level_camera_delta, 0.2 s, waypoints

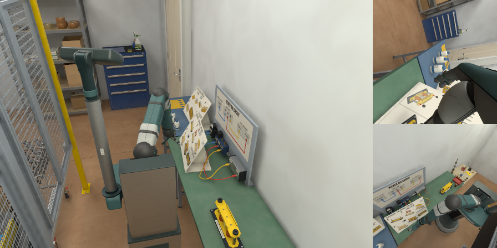R -80 1091 1589, 47 83 29, -37 -10 92, 96, tips 15 -12 123, 24 106 124, 6 106 126. Base. Camera 1234, 0 52 86, 100 0 0

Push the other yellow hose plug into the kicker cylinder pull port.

R501510501498502503500t500500500i500500500m500500500 B500500500
